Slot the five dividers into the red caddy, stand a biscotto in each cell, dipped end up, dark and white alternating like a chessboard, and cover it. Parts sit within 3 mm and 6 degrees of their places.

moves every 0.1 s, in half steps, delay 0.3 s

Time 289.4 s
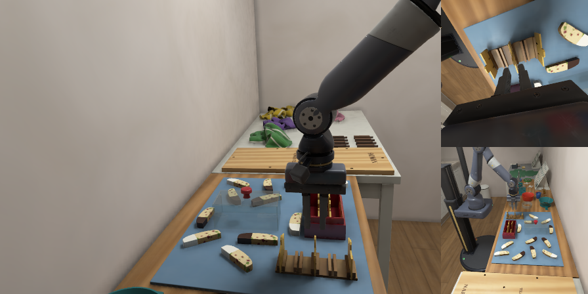C516 R544591405500600501404500528018e593467381

hold
hold
hold
R500500502
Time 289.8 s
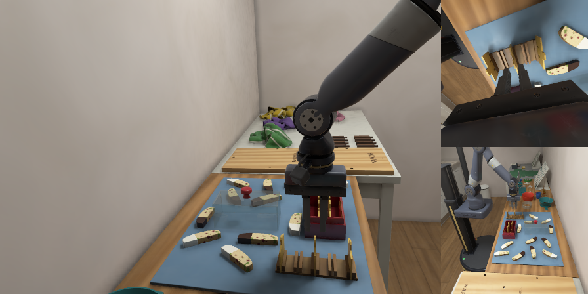C516 R544591405500600501404500528018e593467381

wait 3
R502504500
R502510500498500500500
R502516500
R500522500
R500526500
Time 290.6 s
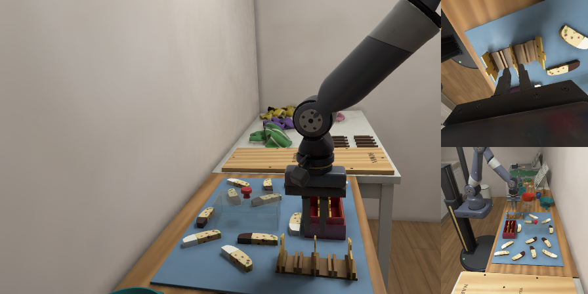C516 R544592405500600500404500528018e592468381

R502528500
R502520500
R500514500
hold
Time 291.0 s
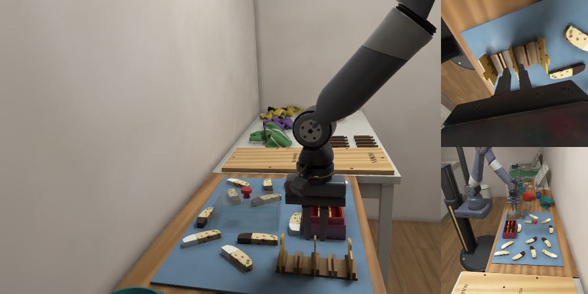C516 R544598405500600500404500528018e588470383

hold
R502498502500500500482
hold
hold
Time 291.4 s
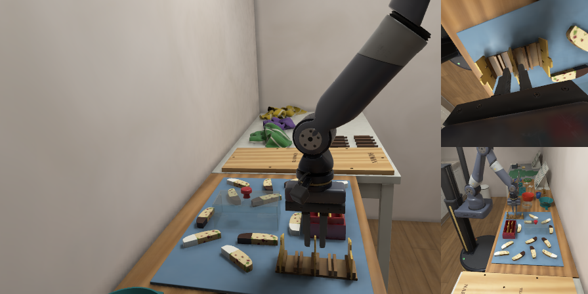C516 R544599405500600500404500528018e587471384

hold
hold
hold
R502494500
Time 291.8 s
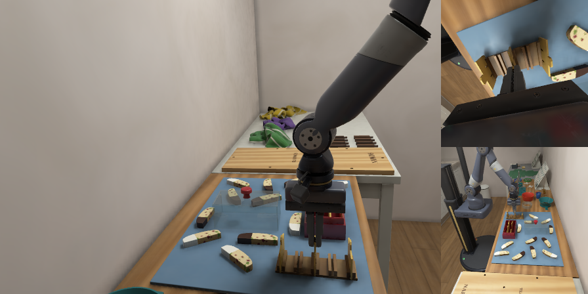C516 R544599405500600500404500528002e587471384

R502486500
R502472500
R500460500
R503446503500504500500
R504438507500510500500
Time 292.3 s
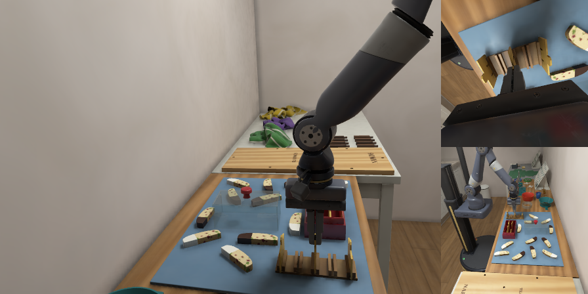C516 R544597405500600500404500528002e588470384

R510440518500522500500
R515450531500536498500
R521464547500554500500
R525480556500568500500
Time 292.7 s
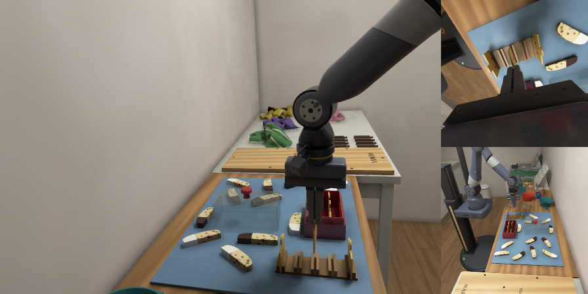C516 R545584407500600500407500536002e598465379

R529490563500576500500
R529496565500578500500
R529500565500576500500
R529502563500576500500
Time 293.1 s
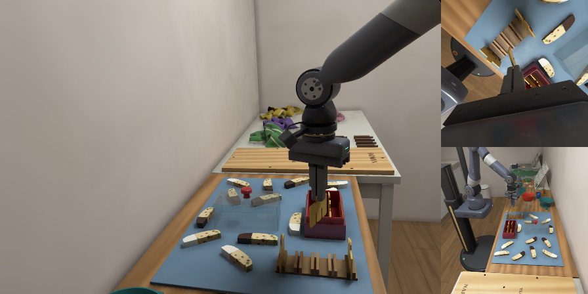C516 R549579416500600500429500570002e601464381

R527504564502576500500
R525508558502570500500
R522510550502560500500
R519512539500548500500
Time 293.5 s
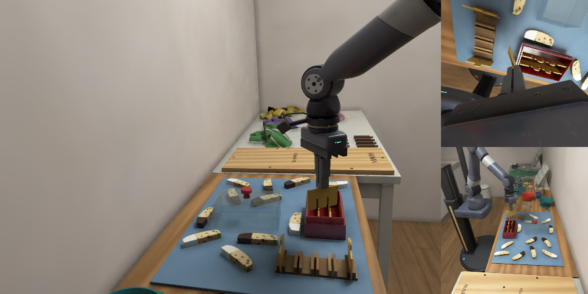C516 R556579432500600499487501599002e602466388

R512512528500532500500
R508508517500520500500
R504504507502510500500
hold
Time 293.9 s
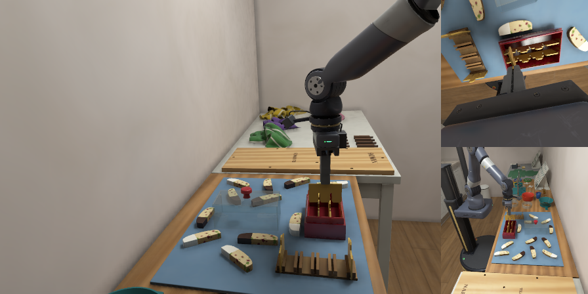C516 R559582441500600499523501597002e602467393

hold
hold
hold
hold
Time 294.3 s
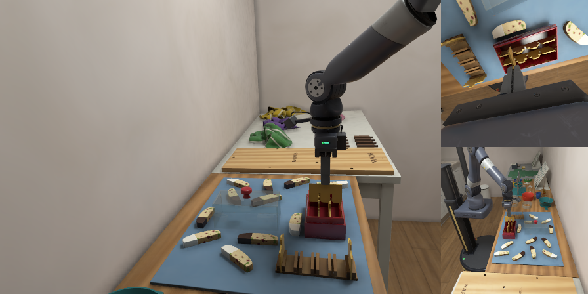C516 R560582442500600500528500596002e601468394

R502498498
hold
R502500498
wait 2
R500502500
R500508500498500500500
R498514500
R498518500
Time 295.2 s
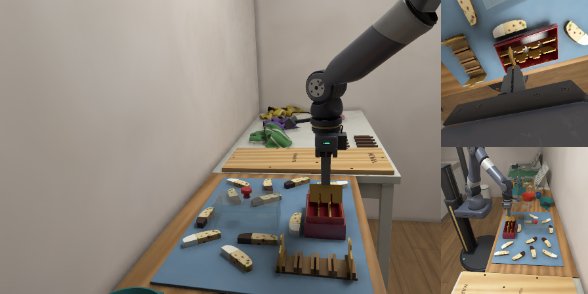C516 R560582442500600500528500596002e601468394

R500522498500498500500
R500526498
R500528500
R500530500
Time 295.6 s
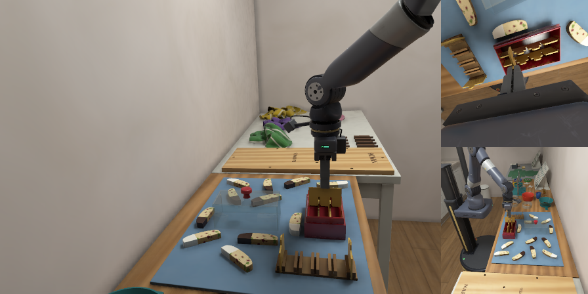C516 R559586442500600499527501596002e599469396

R502532500
R502534500
R500532500
R500528500
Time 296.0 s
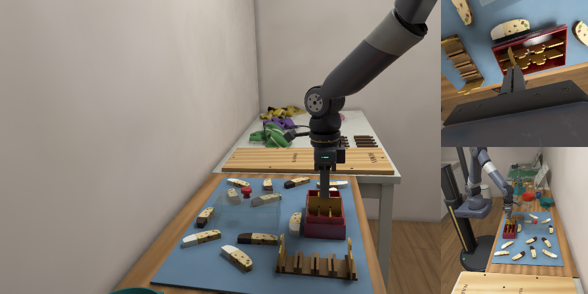C516 R559592442500600499527501596002e597472399

R502518500
R502510500
hold
hold
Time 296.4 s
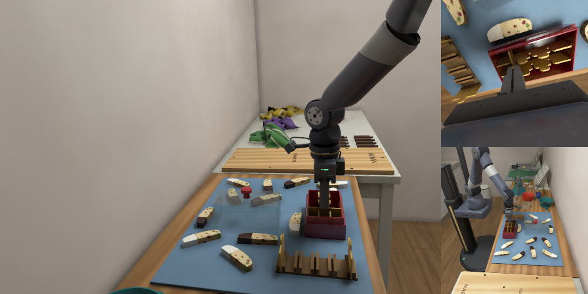C516 R559599442500600499527501596002e594474403

R500500500
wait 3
R502500500500500500516
hold
R502502500
hold
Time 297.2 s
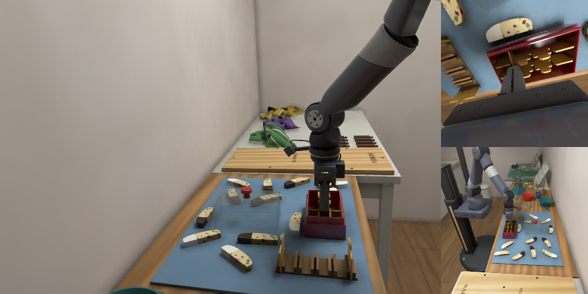C516 R559599442500600499527501596002e594474403

hold
hold
hold
hold
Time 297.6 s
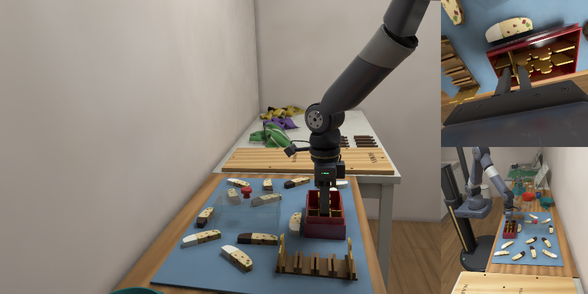C516 R559600442500600499527501596018e594475403

hold
hold
R500492500
R500482498
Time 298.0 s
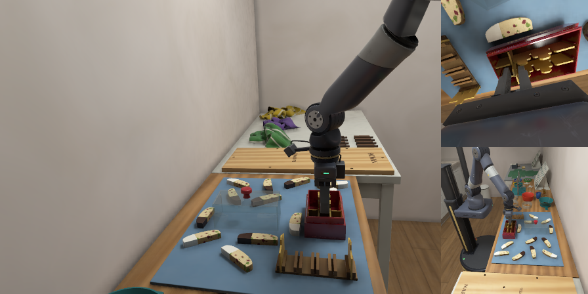C516 R559600442500600499527501596018e594475403

R502472489500492500500
R502464481500480500500
R502462465500464500500
R501466449500446500500
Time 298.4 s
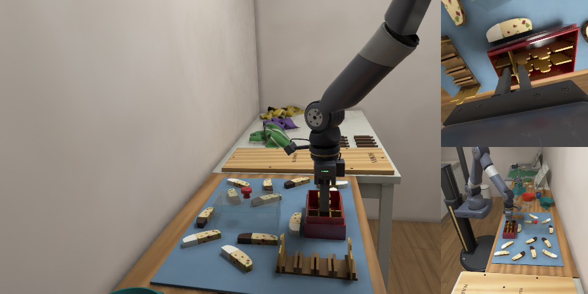C516 R559597442500600499526501597018e595473401

R502476434500430500500
R502486426500420500500
R502494420500414500500
R502500420500414500500
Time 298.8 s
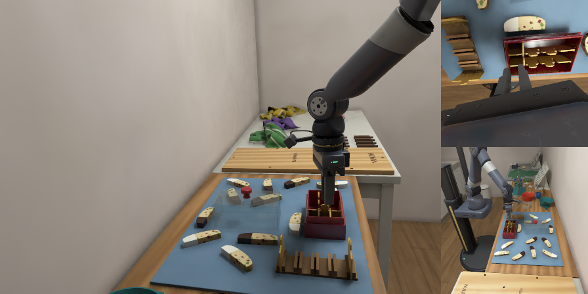C516 R559590433500600500494500600018e599468392

R502502420498414500500
R503502423498418500500
R503504434500428500500
R502506444500442500500
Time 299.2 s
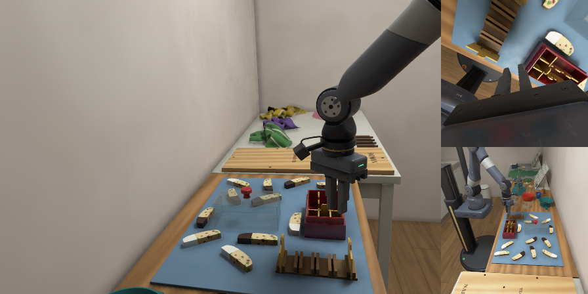C516 R560589415500600500435500576018e602464382

R500504463498460500500
R501504477498474500500
R502502489498488500500
hold
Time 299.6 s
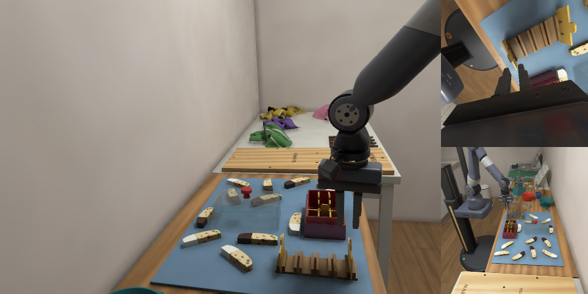C516 R560590403500600501408500539018e603463378

R500500500500500500500
hold
hold
R502504502
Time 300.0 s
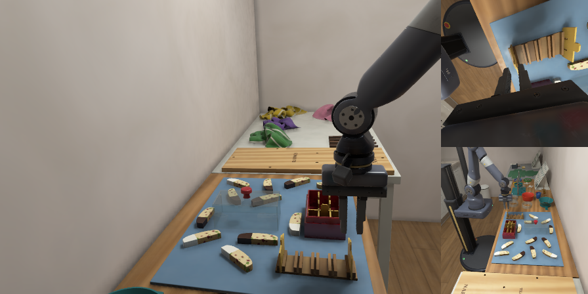C516 R560590400500600499404500528018e603463377

R502510502
R500518502
R500524502
R500528502
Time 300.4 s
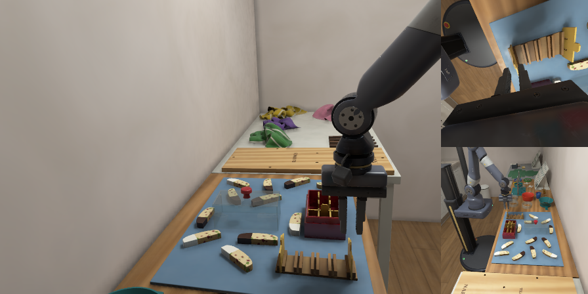C516 R560591400500600500404500528018e603463377

R500528502
R500522500
R500514500
R502506500
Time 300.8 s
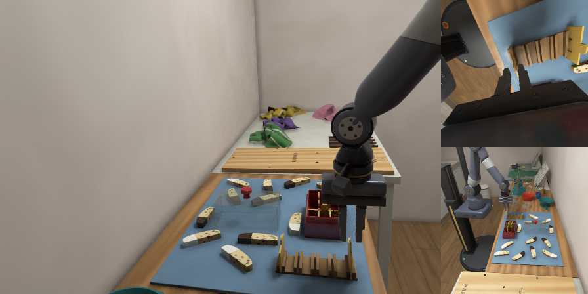C516 R560597400500600500404500528018e597465380

hold
hold
R500500500500500500482
hold
